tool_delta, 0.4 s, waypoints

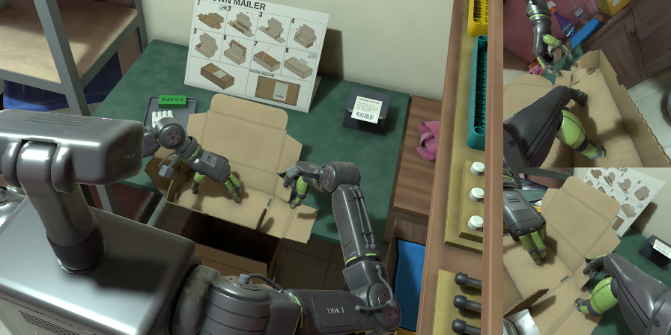R 123 996 797, -32 95 -3, -10 0 100, 50, tips 15 14 125, 24 81 126, 4 77 124, -10 40 66, -21 39 60. L -73 1039 829, 4 100 1, -98 4 20, 95, tips 16 11 122, 24 -106 124, 7 -92 126, -10 -40 66, -21 -39 60. Base. Camera 1889, 1 75 66, 100 -2 0

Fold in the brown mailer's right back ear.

R544519527503502498501t500500500i499498500m504503502r500500499l501500499 L504506520495503499499t500497501i500500500m499482501r500500500l500501500 B500501500
